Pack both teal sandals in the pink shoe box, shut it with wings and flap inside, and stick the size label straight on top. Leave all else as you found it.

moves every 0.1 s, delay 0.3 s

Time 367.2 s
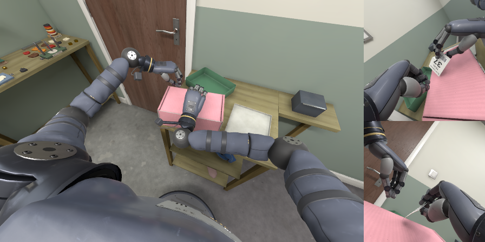C555 R513597361524542588520409538001t512540623i521555625m503557626r487557622l472559609e573587287 L495600379542591505410542489000t515457624i521446626m504450626r487449622l472447610e406589318

R501502501504511510500
R501501501503511510500
R501501501503511510500t500500499
R501502500503510510500
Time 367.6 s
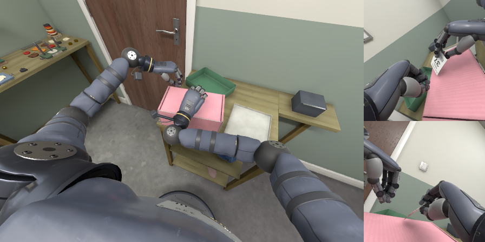C555 R514597362533542585541413527000t512541624i521555625m503557626r487557622l472559609e562593286 L495600379542591505410542489000t515457624i521446626m504450626r487449622l472447610e406589318

R501503500503509509500
R501507498502506506500
R502513495501503502500
R502515494
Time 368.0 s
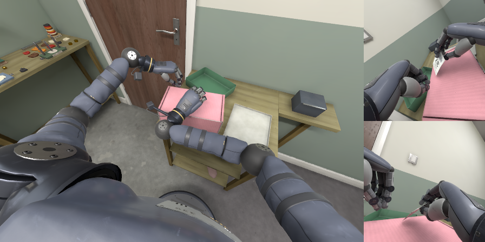C555 R515598362539544581557419516000t512541623i521555625m503557626r487557622l472559609e553595285 L495600379542591505410542489000t515457624i521446626m504450626r487449622l472447610e407589317

R502515494
R502514495
R502513495
R502507497
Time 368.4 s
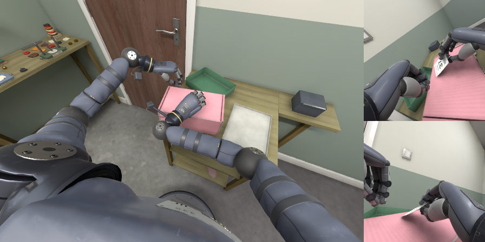C555 R515603360542544580560421512001t512540623i521555625m503557626r487557622l472559609e552597283 L495600379542591505410542489000t515457624i521446626m504450626r487449622l472447610e406589317

R501503499
hold
Rt500500501
hold
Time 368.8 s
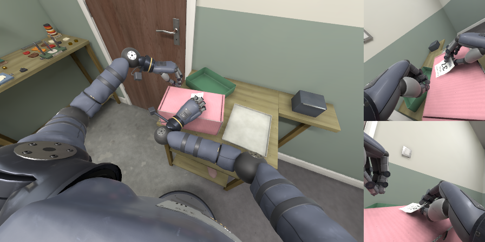C555 R516608358542544580560421512001t512540623i521555625m503557626r487557622l472559609e553600282 L495600379542591505410542489000t515457624i521446626m504450626r487449622l472447610e406589317

R501499499 L502500500 B500500501
R502499499500501500500 L503500500500501500500 B500500503
R503500500 L504500500 B500500506
R504500500 L504500500 B500500510
